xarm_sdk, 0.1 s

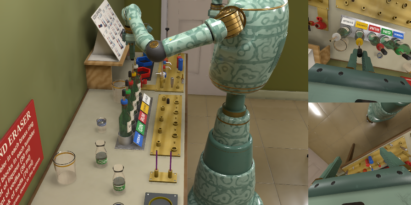R 255 -417 293, -1 0 -100, -1 100 0, 110. L 492 213 312, 0 0 -100, -34 94 0, 15. Base. Camera -300 1708 1011, 36 -79 -50, -91 -41 1
right.set_servo_cartesian([255.5, -417.4, 293.1, 179.7, -0.5, -179.7])
right.set_gripper_position(850)
left.set_servo_cartesian([491.6, 213.3, 312.3, -179.8, 0.1, -159.8])
left.set_gripper_position(113)
base.move(0.0, 0.0, 0.0)

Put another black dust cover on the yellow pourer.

right.set_servo_cartesian([255.6, -417.3, 293.1, 179.7, -0.5, -179.7])
left.set_servo_cartesian([491.4, 212.5, 304.9, -179.7, 0.1, -159.8])
left.set_gripper_position(68)
base.move(0.0, -0.2, 0.0)
